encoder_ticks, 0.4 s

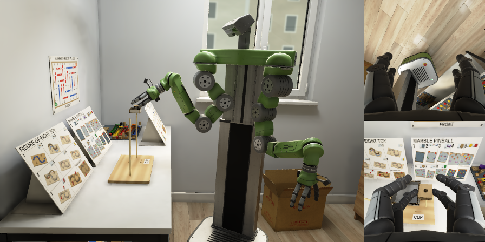R joints 59 -46 74 122 41 -117 129, 283 -518 1101, 45 -69 -57, -84 -55 0, 50, tips 18 -33 146, 18 33 147, -18 23 149, -18 -22 149. L joints 50 -28 29 109 124 143 -130, 246 397 751, 0 0 -100, 91 -41 0, 126, tips 18 74 147, 18 -74 147, -18 -74 147, -18 74 147. Torso joints 660. Base. Camera 1482 398 1350, -87 -45 -22, -47 88 4
2715,1529,2889,3437,2512,715,3511,50,18,-33,146,18,33,147,-18,23,149,-18,-22,149,2621,1733,2374,3293,3457,3674,564,126,18,74,147,18,-74,147,-18,-74,147,-18,74,147,660,0,0,2048

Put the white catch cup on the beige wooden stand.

2715,1523,2741,3495,2442,852,3439,50,18,-33,146,18,33,147,-18,10,145,-18,-10,145,2621,1733,2374,3293,3457,3674,564,126,18,74,147,18,-74,147,-18,-74,147,-18,74,147,660,0,0,2048
